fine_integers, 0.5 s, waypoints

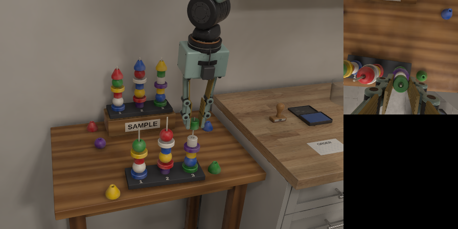R 649 351 209, 10 -1 -99, -7 -100 0, 32. Base. Camera -197 729 720, 83 -30 -47, -31 -95 5
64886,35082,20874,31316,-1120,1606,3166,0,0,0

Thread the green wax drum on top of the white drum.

64890,35096,17391,31292,-1344,1640,4194,-33,0,1
